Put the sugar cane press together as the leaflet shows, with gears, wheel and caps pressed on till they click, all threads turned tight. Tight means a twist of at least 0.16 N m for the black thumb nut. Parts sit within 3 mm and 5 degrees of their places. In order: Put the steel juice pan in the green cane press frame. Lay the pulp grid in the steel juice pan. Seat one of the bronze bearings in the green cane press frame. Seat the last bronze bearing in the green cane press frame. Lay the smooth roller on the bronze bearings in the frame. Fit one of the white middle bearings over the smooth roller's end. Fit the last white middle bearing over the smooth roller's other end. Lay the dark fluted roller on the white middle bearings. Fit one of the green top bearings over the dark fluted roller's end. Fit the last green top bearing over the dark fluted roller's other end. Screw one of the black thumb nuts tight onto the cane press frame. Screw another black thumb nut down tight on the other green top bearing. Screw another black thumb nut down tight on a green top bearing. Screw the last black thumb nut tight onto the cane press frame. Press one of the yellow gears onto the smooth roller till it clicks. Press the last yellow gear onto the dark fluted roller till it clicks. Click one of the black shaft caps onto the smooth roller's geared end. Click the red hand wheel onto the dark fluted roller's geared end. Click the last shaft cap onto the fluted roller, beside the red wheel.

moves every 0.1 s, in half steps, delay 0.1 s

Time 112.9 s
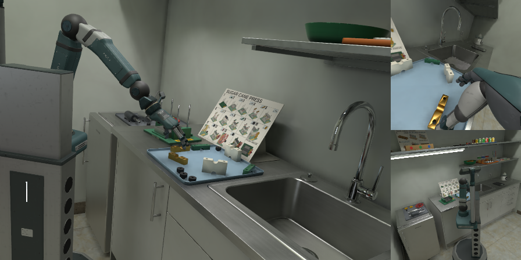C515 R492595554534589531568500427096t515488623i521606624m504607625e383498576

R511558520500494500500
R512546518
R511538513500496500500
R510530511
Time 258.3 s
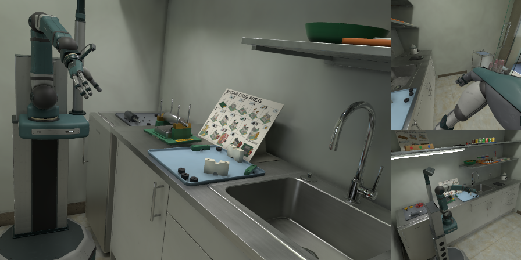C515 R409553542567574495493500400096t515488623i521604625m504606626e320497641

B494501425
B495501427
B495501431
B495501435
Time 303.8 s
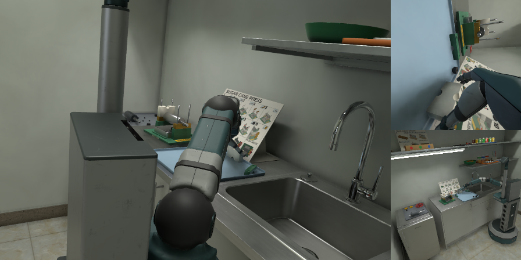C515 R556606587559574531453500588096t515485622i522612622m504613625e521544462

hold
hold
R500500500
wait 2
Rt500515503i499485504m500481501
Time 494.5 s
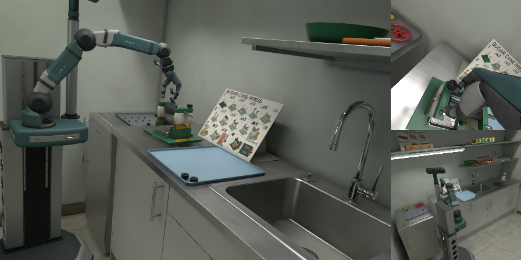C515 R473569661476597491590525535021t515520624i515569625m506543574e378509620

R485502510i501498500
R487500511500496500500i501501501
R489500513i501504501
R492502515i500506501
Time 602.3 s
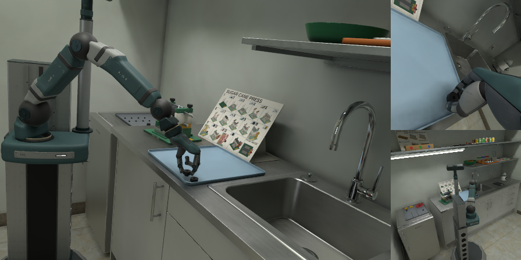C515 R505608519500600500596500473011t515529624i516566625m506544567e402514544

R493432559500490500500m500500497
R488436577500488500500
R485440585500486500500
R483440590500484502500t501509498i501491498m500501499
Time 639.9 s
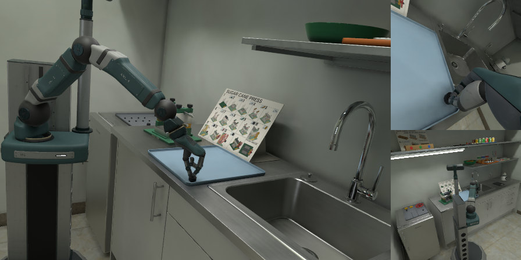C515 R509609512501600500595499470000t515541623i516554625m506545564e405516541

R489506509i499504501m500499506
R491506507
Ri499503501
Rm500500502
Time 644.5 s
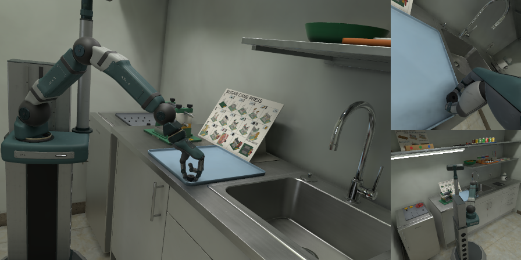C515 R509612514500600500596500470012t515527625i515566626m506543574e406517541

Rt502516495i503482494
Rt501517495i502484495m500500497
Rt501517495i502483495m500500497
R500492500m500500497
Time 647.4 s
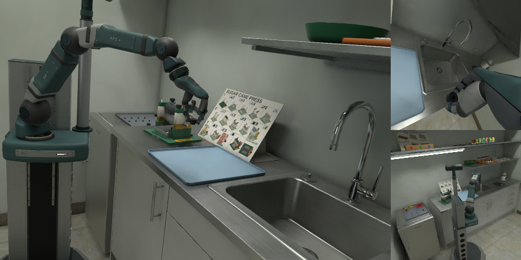C515 R504559506500600500593500463011t515528624i515564626m507544563e394510546

R498498502 B455500510
B449499512
B443499513
B438499513
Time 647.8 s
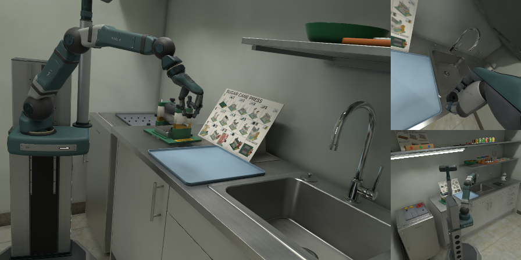C515 R501559528500600500594500466011t515528624i515564626m507544563e389510566

B434499513
B431499515
B429499515
B428499515
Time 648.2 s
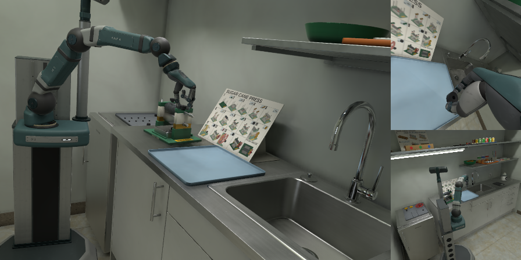C515 R494559561500600500595500470011t515528624i515564626m507544563e381510594

B428499515
B428499515
B430499515
B433499515
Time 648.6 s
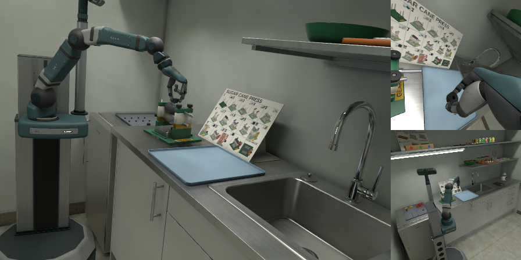C515 R485558598500600500597500474011t515528624i515564626m507544563e370510625

B437499514
B441499512
B446499511
B451499510
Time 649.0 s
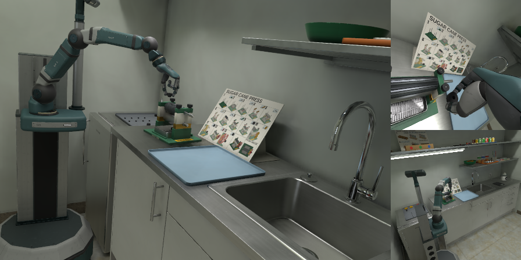C515 R475558630500600500598500478011t515528624i515564626m507544563e360510652

B458499508
B465500506
B473500505
B481500504
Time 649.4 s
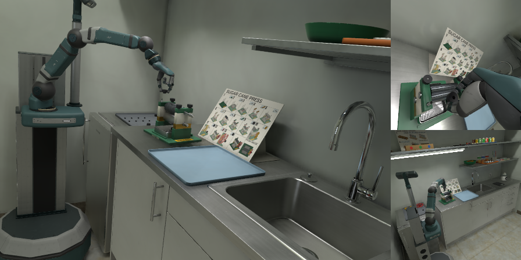C515 R468558651500600499598500481011t515528624i515564626m507544563e352510670

Rt503517495m500501500 B489500503
hold
hold
hold
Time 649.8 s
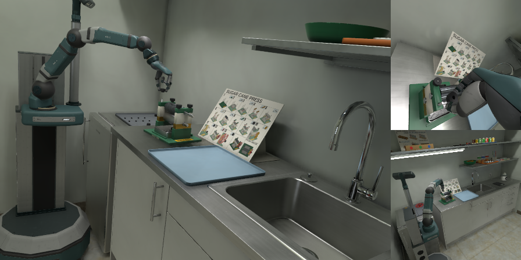C515 R466558657500600500598500482011t515528624i515564626m507545563e350510675

hold
hold
hold
R500514502502502498500
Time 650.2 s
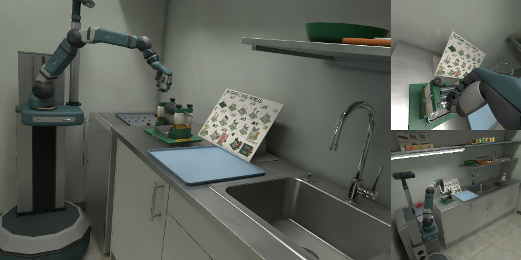C515 R466558657500600500598500482011t516528624i515564626m507545563e350510675

R498528504
R498530502502502498500
R498524502502502498500
R498514502
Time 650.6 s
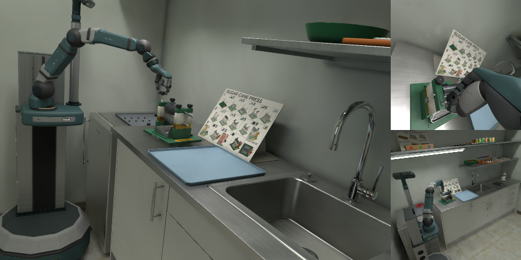C515 R466563657501600501598499480011t516528624i515564626m507545563e349509675

hold
hold
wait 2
R500504498
R500510498500502500500
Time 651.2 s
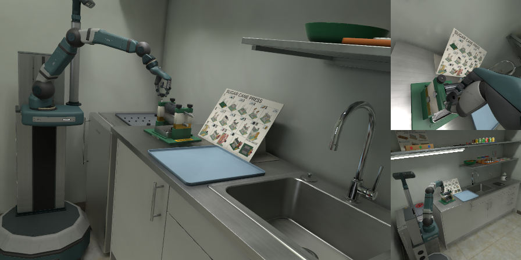C515 R466565658501600501598499480011t516528624i515564626m507545563e349509675

R500512498
R500510498
R500506500500500500500
hold
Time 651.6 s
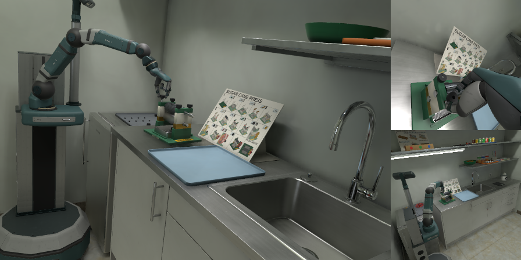C515 R466567657501600501598499479011t516528624i515564626m507545563e349509675

hold
hold
hold
hold
R500504500502502500500
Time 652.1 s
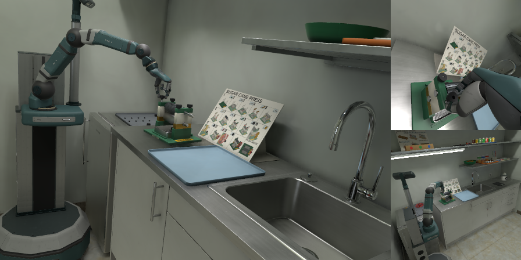C515 R466567657501600502598499479011t516528624i515564626m507545563e349509675

R500508500502504498500
R498508500502504498500
R498506500
R500506500502502500500
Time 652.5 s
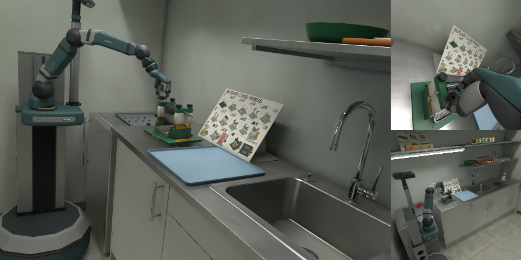C515 R466568657502600503597498477011t516528624i515564626m507545563e349509675

R500508500502504500500
R500508500502504498500
R500506500
R500502502
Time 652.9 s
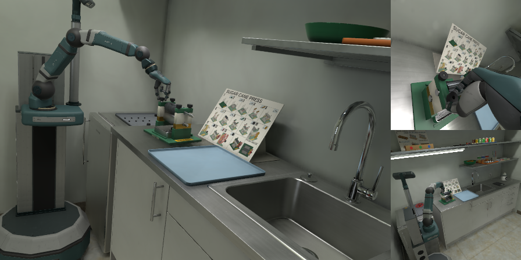C515 R466570657503600504597499475011t515528624i515564626m507545563e349509675

hold
hold
R498498502501498510500t501508498i502491498
R498496504502496520500t500499500i500499500
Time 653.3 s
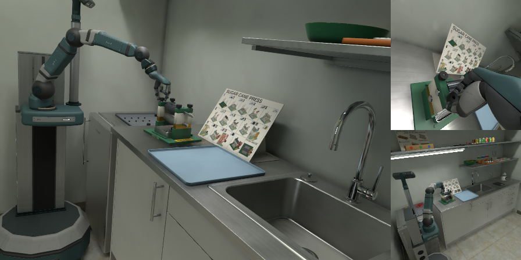C515 R466570657502600504597499475011t515529624i515564626m507545563e349509675

R496496503501494524500t500497500i500501500
R494494503501492526500t500495500i500503499
R494494503501492526500t500492500i500506499m500500502
R496496503501492524500t500494500i501504498m500498507
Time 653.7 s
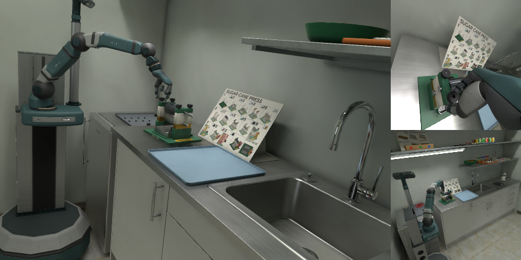C515 R464569658484599505596516479018t515525624i514572626m507545563e355514674

Ri501502499m500498507
R498498502m500499507
R498498502500500502500i501498500m500500505
Ri501497500
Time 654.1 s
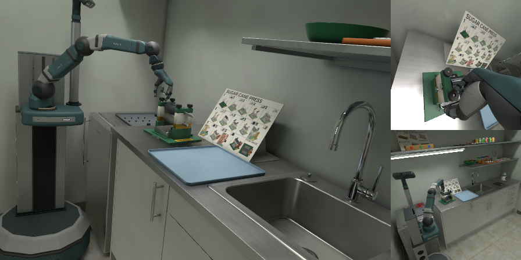C515 R464568658476597505595524482024t515521624i515577625m507543571e361518673

Ri501496500m500500502
R498498500i501495500
R497498496
R495500493i500494500
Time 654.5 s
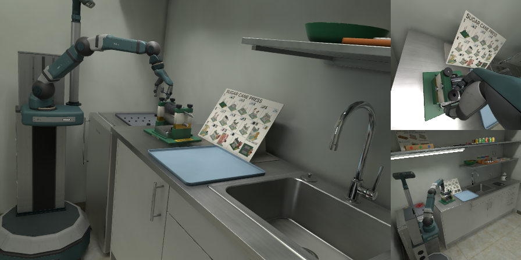C515 R464568658475597505595525482024t515520624i515576625m507543574e361519673

R491498491500502500500
R489498489i500493499m500500501
R487500490500502500500
R487500492500502500500i500491499
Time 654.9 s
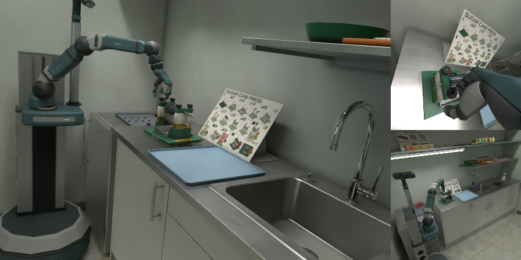C515 R463568656476597505595525481025t515520624i515577626m507543574e360518672

R485500494
R484500498i501489499
R484500500
R485498504i502489498
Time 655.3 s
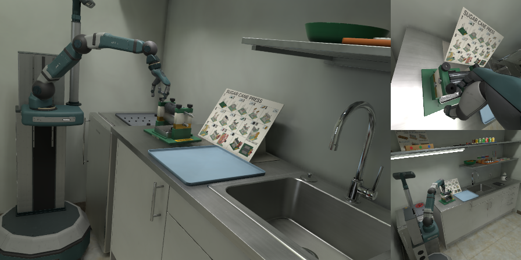C515 R460568654476597505595525480024t515520624i514575626m507543574e358516672

R487498508
R487498510
R488498513i502492499
R490500513i501499500
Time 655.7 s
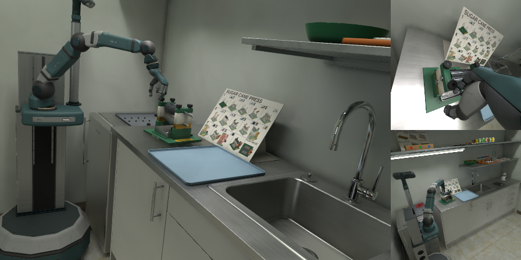C515 R457568655476597505595525480020t515520624i515568624m507543574e355514673

R494502513500498500500i501500501
R496500516i501503501
R498502516500496500500i501505501
R500502516i501506501
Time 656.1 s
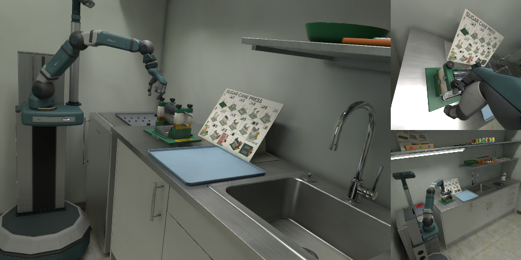C515 R456568657476597505595525481019t515520624i516566624m507543574e354512674

R502502514i500507501
R506504515500498500500i500509501
R508504513500496500500i499509501
R511504511i499510502
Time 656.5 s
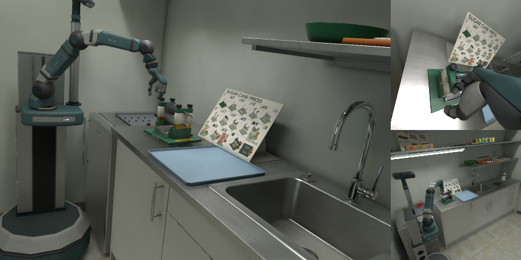C515 R456568660476597504595524483020t515520624i516567624m507543575e353512675

R513504508i499511502
R513506506500498502500i499511501
R514506504i499512501
R514504500i498512501
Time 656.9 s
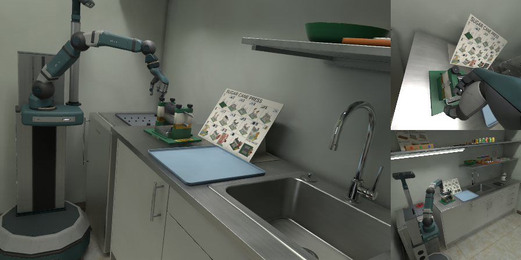C515 R458568662476597504596525484021t515520624i516570625m507543575e355513675

R513504496i498511500
R513502494
R513502492i498505500
R511500489i498502500
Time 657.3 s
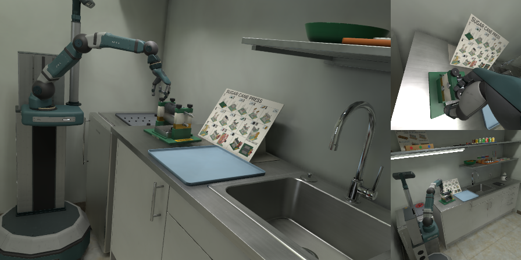C515 R461568662475597504596525485026t515520624i515579626m507543575e358515675

R509500489500502500500i498499500
R507500489i499497500
R505500489i500495500
R505500489500502498500i500495499
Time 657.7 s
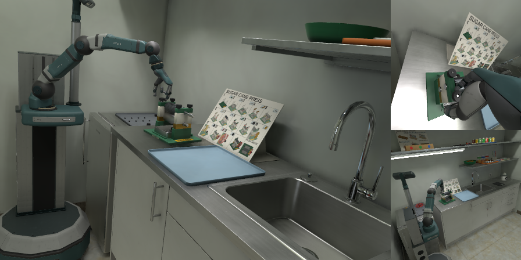C515 R463569660475597504595525484026t515520624i514579626m507543575e360518674

R501500488i501495499
R500500486500502500500i501495499
R498498486500502500500i501495500
R496498485500502500500i500494500
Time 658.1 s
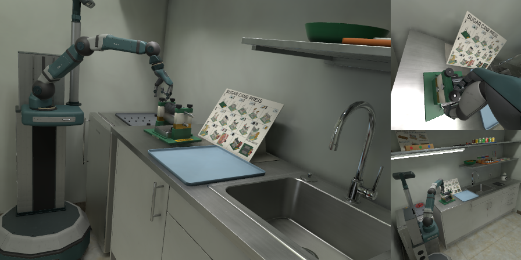C515 R464569658476597504595525483025t515520624i515576625m507543575e361518673

R492498487500504500500
R489498489i500494499
R487500490i500493499
R485500492i500492499
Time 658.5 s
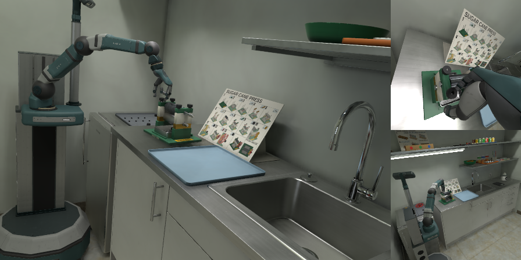C515 R463569656476597505595525481025t515520624i515576626m507543575e360518672

R485498494500502500500i501491499
R484500498
R486500502i502491499
R485500504i502490499
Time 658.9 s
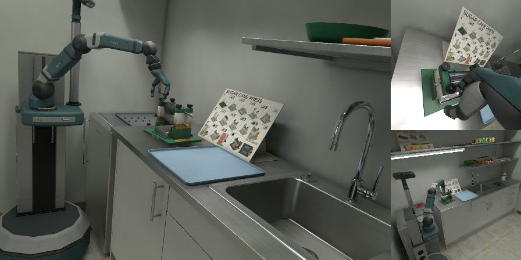C515 R460569654476597505595524480024t515520624i514575626m507543575e358516672

R485498508
R487498510i502491499
R488498513
R490500517500496502500
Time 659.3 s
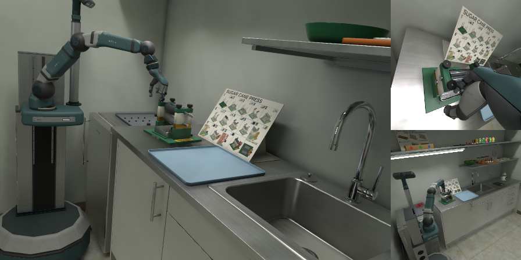C515 R458569655476597505595524479021t515520624i515569625m507543574e355514673

R492502515i501499500
R496500516i501501500
R498500518500498500500i501504500
R500502518500496500500i500506501
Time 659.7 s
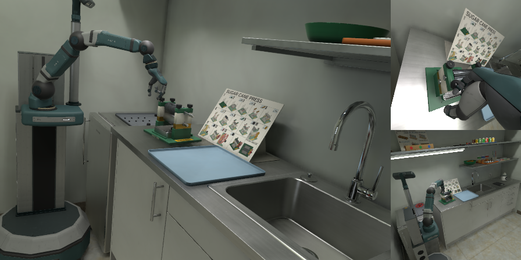C515 R456568657476597505595525481019t515520624i516565624m507543574e354513674

R502504514i500507501
R506504513i500509501
R508504513500498500500i499510501
R510504513500496500500i499511502
